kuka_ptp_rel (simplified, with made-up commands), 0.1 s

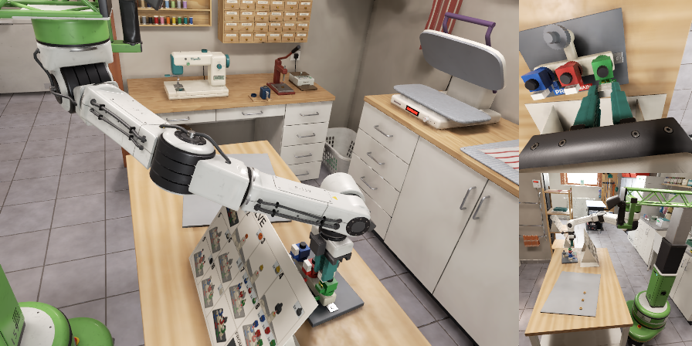R joints 66 87 -109 57 -82 72 -19, 828 -351 128, 0 0 -100, 16 -99 0, 21. Torso joints 563. Base. Camera 466 -865 769, 28 80 -53, 96 -29 7

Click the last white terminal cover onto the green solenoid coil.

PTP_REL {A1 -0.10, A2 -0.36, A3 -0.13, A4 -0.27, A5 -0.15, A6 -0.28, A7 -0.10}
GRIP(0.0)
